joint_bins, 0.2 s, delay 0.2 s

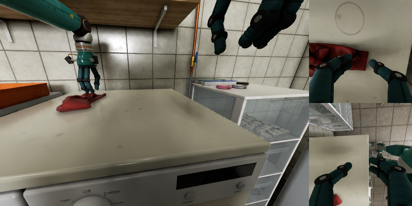R joints 121 78 -65 132 117 -95 -95, 346 -169 165, 0 -1 -100, -100 1 0, 40, tips 0 -29 146, 12 28 146, -12 28 146. L joints 117 38 -91 38 -74 84 15, 695 177 42, 5 -1 -100, 98 -17 5, 40, tips 0 29 145, 12 -28 146, -12 -28 147. Torso joints 400. Base. Head -10 18. Camera 190 -16 121, 94 -16 -31, -17 -99 0

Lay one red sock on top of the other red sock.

128 128 128 128 128 128 127 80 128 128 128 128 128 128 128 128 128 125 126 128 127 127 124 126 81 128 128 128 128 128 128 128 128 128 128 128 128 128 128 128
